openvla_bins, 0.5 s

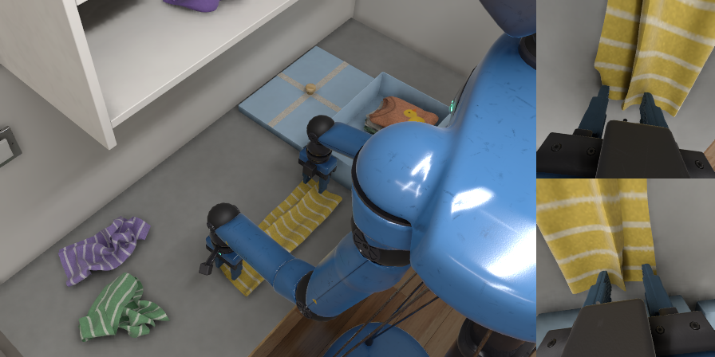R 134 13 1644, -1 61 79, -77 -51 39, 44. L -101 228 1473, -1 61 79, 76 52 -39, 44. Base. Camera 1333, 1 -61 -79

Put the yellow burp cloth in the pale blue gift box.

127 124 123 128 128 128 119 127 124 124 127 126 129 119 128 128 128
